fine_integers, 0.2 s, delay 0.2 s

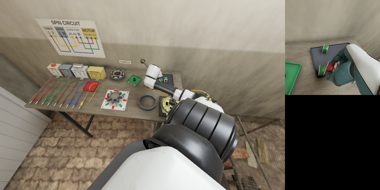R 400 -591 93, 37 -2 -93, -5 -100 0, 11, tips 15 29 124, 15 65 125, 6 45 63, -10 41 56, -22 41 51. Base. Head -49 52. Camera 40 -63 685, 40 -46 -79, -76 -65 0
39967,-59119,9266,30704,-707,5966,1123,1520,2854,12377,1515,6452,12477,629,4501,6336,-1002,4118,5646,-2166,4138,5130,0,0,0,-8592,9076

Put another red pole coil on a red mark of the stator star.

41386,-47863,9655,31066,4058,6044,0,1617,3986,12077,1738,5329,12107,626,4491,6340,-1021,4331,5531,-2123,4126,5122,-3,1,-5,-8587,9072
